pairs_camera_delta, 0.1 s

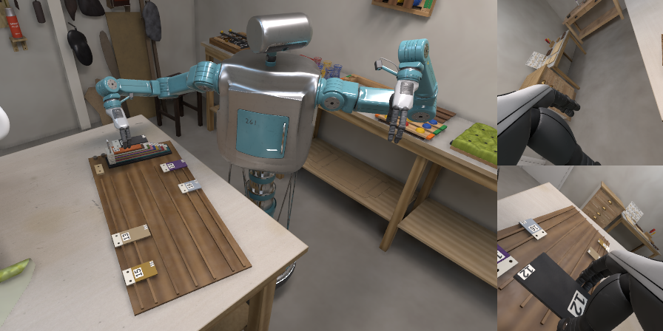R -499 -98 1394, -6 81 58, 48 53 -69, 52, tips 15 13 124, 21 80 125, 5 80 125. L 420 -111 1015, -6 80 59, 23 -57 79, 96, tips 15 12 123, 21 -106 124, 4 -106 125. Base. Camera 937, 5 -81 -59

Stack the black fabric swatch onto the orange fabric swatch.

R: position x=-35 y=-27 z=+32 rotation rx=+0.6 ry=+0.3 rz=+0.0 grip=-15 thumb thumb_x=+2 thumb_y=+27 thumb_z=-6 index index_x=-1 index_y=-18 index_z=-3 middle middle_x=-1 middle_y=-11 middle_z=-2
